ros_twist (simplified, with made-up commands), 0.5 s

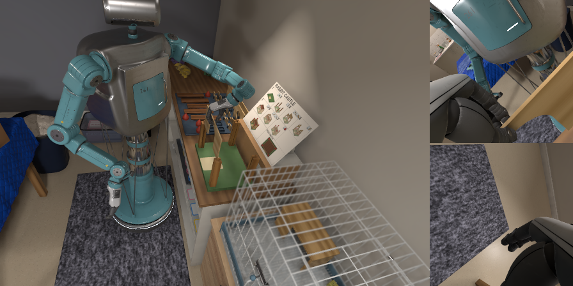R 156 -361 732, -53 -18 -83, 74 -57 -35, 96, tips 15 -12 123, 21 106 124, 4 106 125. L 424 104 1128, -3 -4 -100, 76 64 -5, 0, tips 16 -38 124, 21 -54 125, 4 -53 125. Base. Camera 811 -725 1774, -30 70 -65, 85 51 15

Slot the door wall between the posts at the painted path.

right_twist: {linear: {x: 0.000, y: 0.000, z: 0.000}, angular: {x: 0.00, y: 0.00, z: 0.00}}
right_gripper: {position: 0.096}
right_thumb: {thumb_x: 0.000, thumb_y: 0.000, thumb_z: 0.000}
right_index: {index_x: 0.000, index_y: 0.000, index_z: 0.000}
right_middle: {middle_x: 0.000, middle_y: 0.000, middle_z: 0.000}
left_twist: {linear: {x: 0.000, y: 0.000, z: -0.112}, angular: {x: 0.00, y: 0.00, z: 0.00}}
left_gripper: {position: 0.000}
left_thumb: {thumb_x: 0.000, thumb_y: 0.000, thumb_z: 0.000}
left_index: {index_x: 0.000, index_y: 0.000, index_z: 0.000}
left_middle: {middle_x: 0.000, middle_y: 0.000, middle_z: 0.000}
cmd_vel: {linear: {x: 0.000, y: 0.000}, angular: {z: 0.000}}
